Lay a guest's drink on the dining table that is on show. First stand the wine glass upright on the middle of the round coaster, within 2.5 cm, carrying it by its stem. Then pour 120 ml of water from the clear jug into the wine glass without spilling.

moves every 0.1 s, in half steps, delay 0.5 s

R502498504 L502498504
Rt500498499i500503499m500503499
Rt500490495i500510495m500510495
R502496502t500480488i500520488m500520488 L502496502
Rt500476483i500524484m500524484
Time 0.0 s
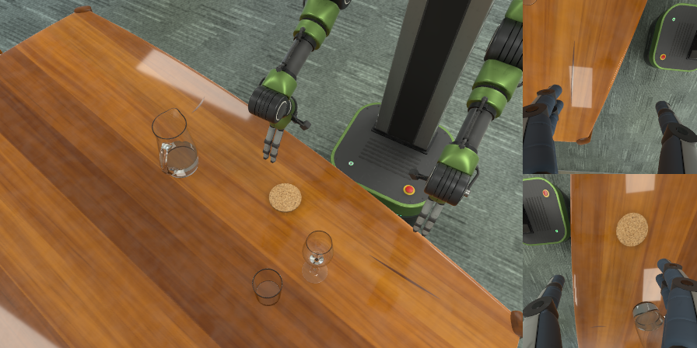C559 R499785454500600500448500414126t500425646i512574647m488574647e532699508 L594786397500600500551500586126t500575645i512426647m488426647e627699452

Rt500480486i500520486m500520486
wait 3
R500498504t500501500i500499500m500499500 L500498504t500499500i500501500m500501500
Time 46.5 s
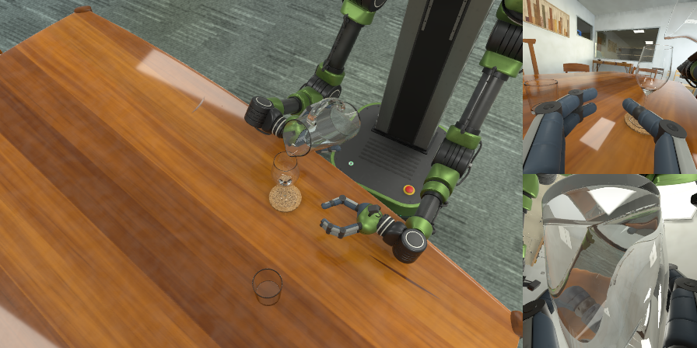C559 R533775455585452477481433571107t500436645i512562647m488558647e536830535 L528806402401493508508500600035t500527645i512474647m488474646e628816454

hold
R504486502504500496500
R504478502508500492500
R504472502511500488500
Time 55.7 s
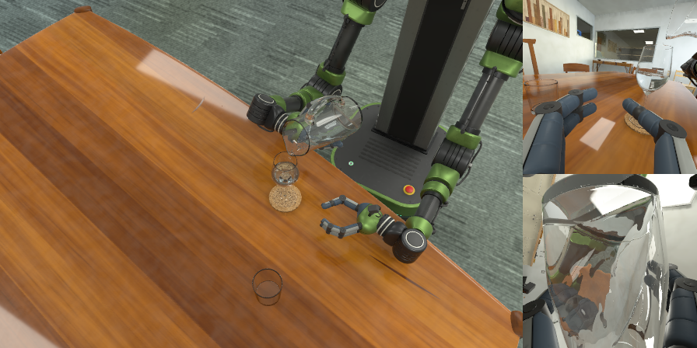C559 R533772455581447474476430568107t500436645i512562647m488558647e537831536 L528806402401493508508500600035t500527645i512474647m488474646e627816454

hold
hold
hold
hold
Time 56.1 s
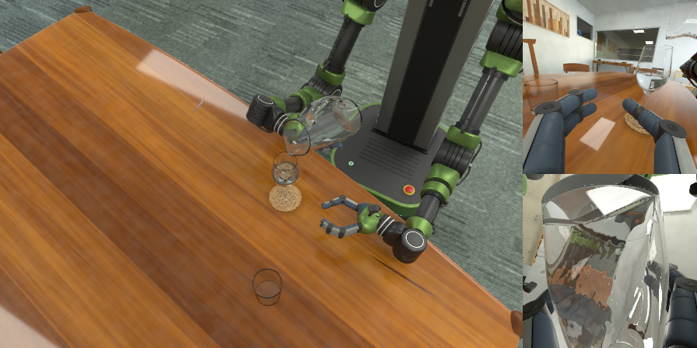C559 R533773455582448475478431569107t500436645i512562647m488558647e537831536 L528806402401493508508500600035t500527645i512474647m488474646e627816454

hold
R504492502498502504500
R506492504496506508500
R504492506493510512500
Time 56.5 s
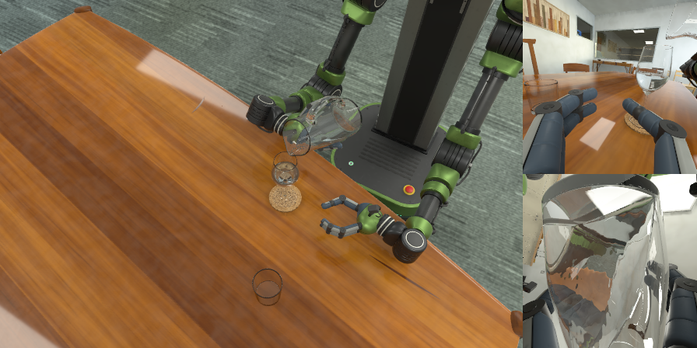C559 R533773455582448475478431569107t500436645i512562647m488558647e537831536 L528806402401493508508500600035t500527645i512474647m488474646e627816454

R504492506491512514500
R500494508489514517500
R498494510487518519500
R491496512485522521500
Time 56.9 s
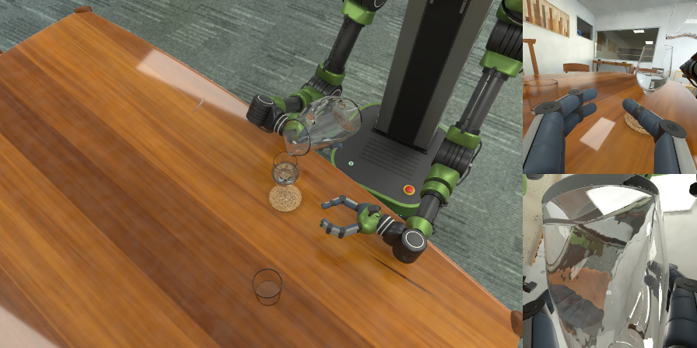C559 R533773455582448475478431569107t500436645i512562647m488558647e537831536 L528806402401493508508500600035t500527645i512474647m488474646e627816454

R485498513485526523500
R477502515487528525500
R471504515489532527500
R465506516489534525500
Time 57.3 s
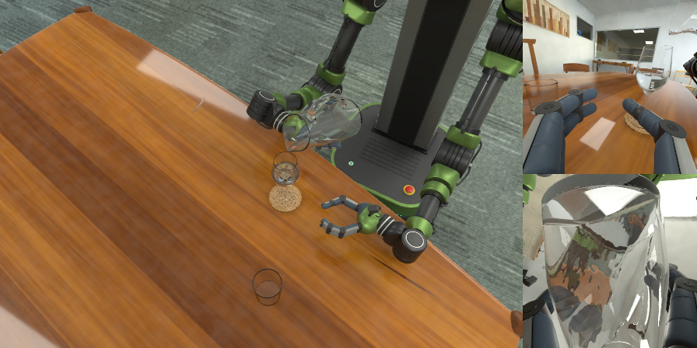C559 R533773456583453472487433573107t500436645i512562647m488558647e537831537 L528806402401493508508500600035t500527645i512474647m488474646e627816454

R461506516491534526500
R457508516491534526500
R455508516493534526500
R451512516495536524500
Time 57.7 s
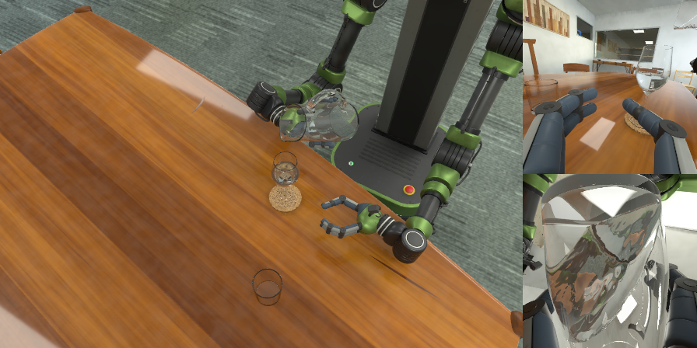C559 R531773457585460464504439579107t500436645i512562647m488558647e538833539 L528806402401493508508500600035t500527645i512474647m488474646e627816454

R449512516497538524500
R447512513497538522500
R445512513499538522500
R443514513499538522500
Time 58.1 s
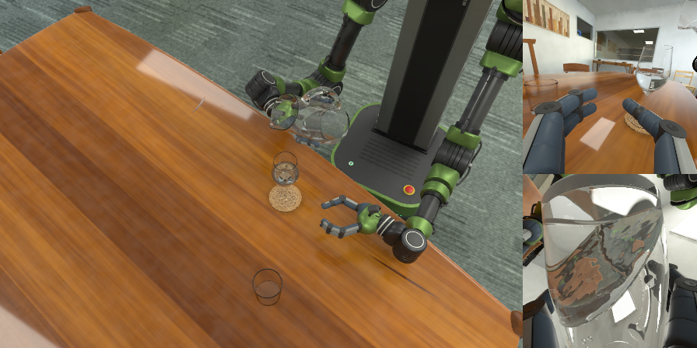C559 R524775459582470451527445579107t500436645i512562647m488559647e538834543 L528806402401493508508500600035t500527645i512474647m488474646e627816454

R441514513501538522500
R439514513501538520500
R437514513503538520500
R437514511503540518500
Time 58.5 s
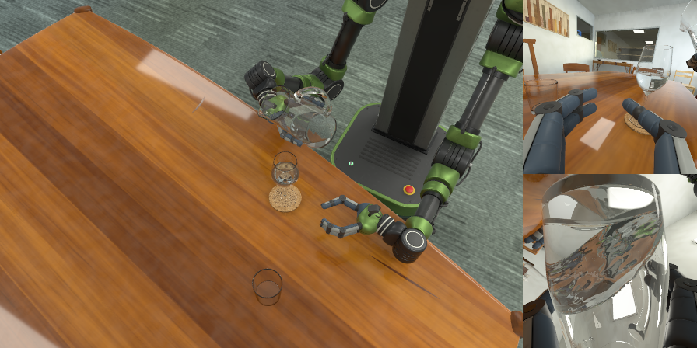C559 R517778461575477438546452574107t500436645i512562647m488559647e540835548 L528806402401493508508500600035t500527645i512474647m488474646e627816454

R437514511505540518500
R435516511505540518500
R433514511507540518500
R433514509507540516500
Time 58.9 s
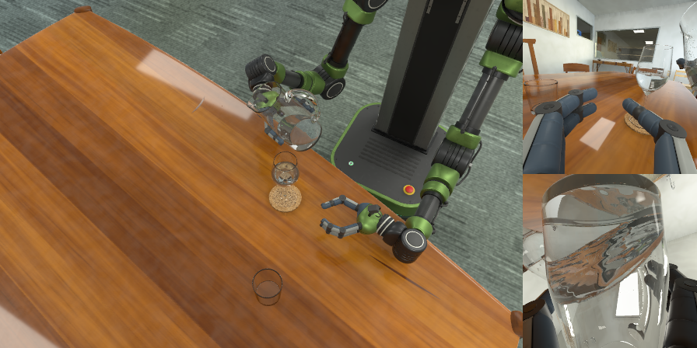C559 R506782463561486422568459561107t500436645i512562647m488559647e542836551 L528806402401493508508500600035t500527645i512474647m488474646e627816454

R433514509507540516500
R432516507509540514500
R432516507509542514500
R432516505509542512500
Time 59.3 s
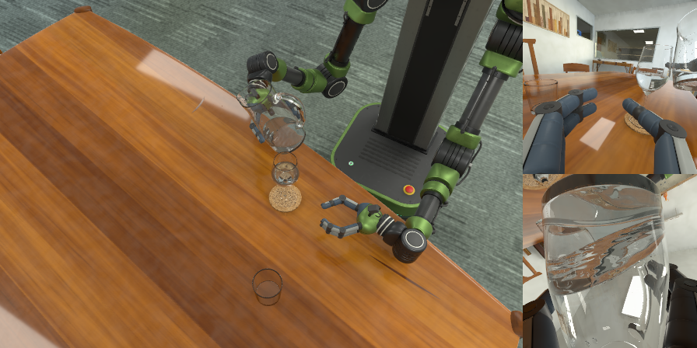C559 R495785464544493411583466544107t500436645i512562647m488559647e544837553 L528806402401493508508500600035t500527645i512474647m488474646e627816454

R432514505509542512500
R430514505511542513500
R430514505512542511500
R428514503512542511500
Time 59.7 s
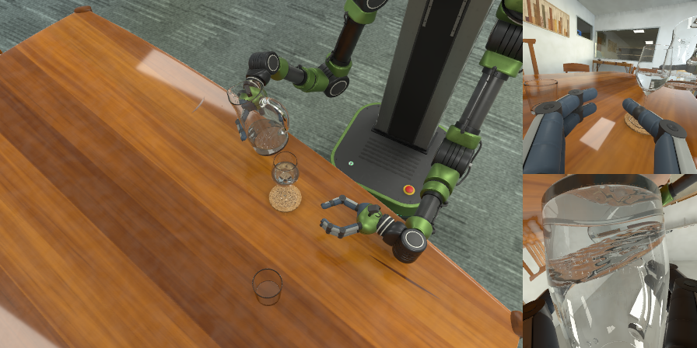C559 R485788465527499404592472526107t500437645i512562647m488559647e546838555 L528806402401493508508500600035t500527645i512474647m488474646e627816454

R428514503512542509500
R428514501512542509500
R428514501512542509500
R430516499512542507500
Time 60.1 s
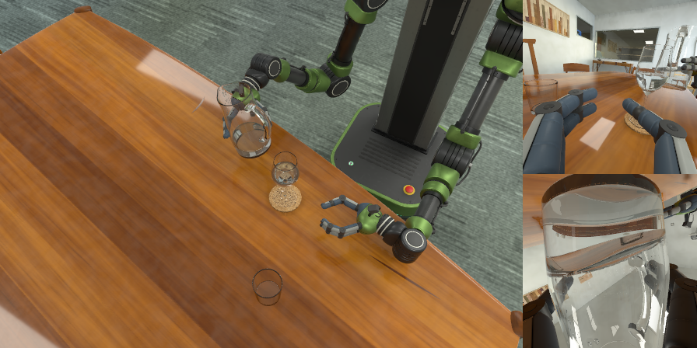C559 R473792465505505400597478504107t500437645i512562647m488559647e547838555 L528806402401493508508500600035t500527645i512474647m488474646e627816454

R428514499512542507500
R428516499512542505500
R426514498512542505500
R428516497512542505500
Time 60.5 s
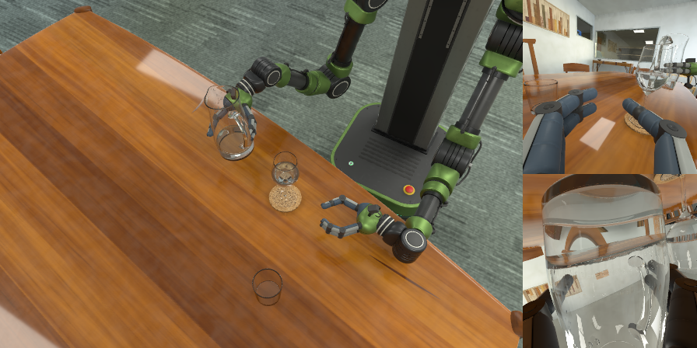C559 R459796466479512403596484477107t500437645i512562647m488559647e546838553 L528806402401493508508500600035t500527645i512474647m488474646e627816454

R428516495512542503500
R428518493512542503500
R428518493512544501500
R432520493510542500500
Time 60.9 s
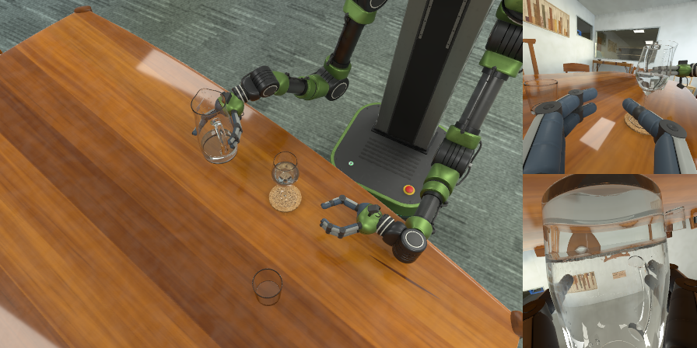C559 R447800466458517411589490456107t500437645i512562647m488559647e544837549 L528806402401493508508500600035t500527645i512474647m488474646e627816454

R436520495508540500500
R446520493506534500500
R452520496506530500500
R460524496504520500500
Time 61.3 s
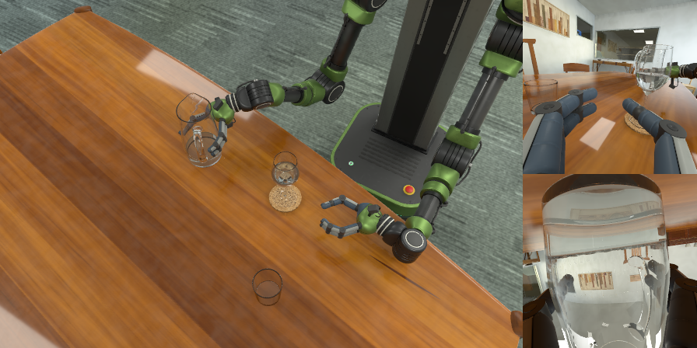C559 R434804465439521424577495436107t500437645i512562647m488559647e540834544 L528806402401493508508500600035t500527645i512474647m488474646e627816454

R466526496502512500500
R476526499
R486522499
hold
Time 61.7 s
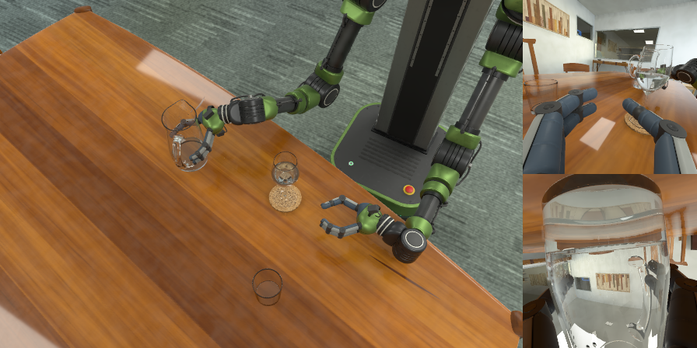C559 R424808464425524438563498423107t500437645i512563647m488559647e534830536 L528806402401493508508500600035t500527645i512474647m488474646e628816454

hold
R502502500
hold
hold
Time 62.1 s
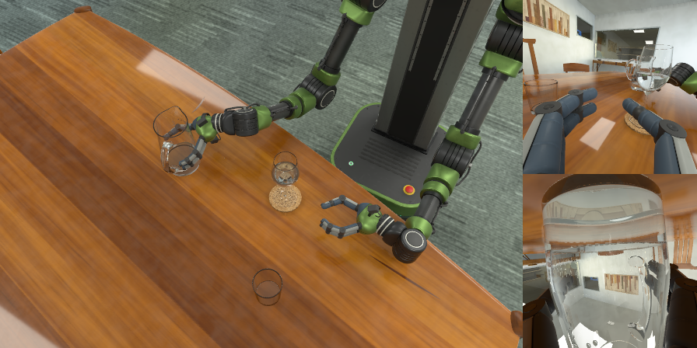C559 R417813463419525448554500416107t500437645i512563647m488559647e531828533 L528806402401493508508500600035t500527645i512474647m488474646e628816454

R502504500t500526502i500480502m500479501
Rt500509502i500493501m500493501
Rt500499500i500501500m500501500
R502504500t500498500i500502500m500502500
